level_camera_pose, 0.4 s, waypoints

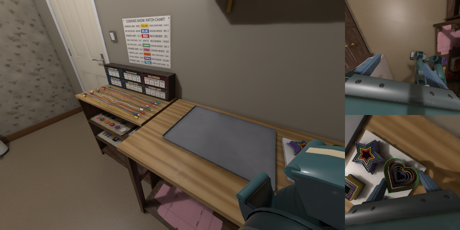R 709 400 331, -8 93 36, 97 0 23, 81. L -529 178 -62, 0 100 0, 85 0 53, 110. Base. Head -32 33. Camera 474, 0 55 84, 100 0 0
R677600333492593536597500523081 L368544234500600500585500553110 B500500500 E500500

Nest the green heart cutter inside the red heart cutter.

R677607333492593536597500523071
